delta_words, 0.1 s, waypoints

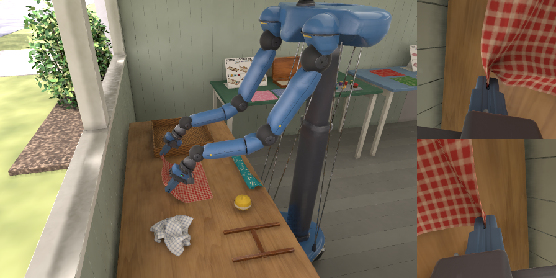R -273 833 1376, -62 77 -14, -75 -64 -17, 2. L -200 833 1054, -63 77 -14, 75 64 17, 2. Base. Camera 929, -1 48 88, 100 2 0

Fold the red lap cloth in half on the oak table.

R right 42 up 20 away 14 tipaway 0 open 2 L right 44 up 20 away 8 open 2 B500500500
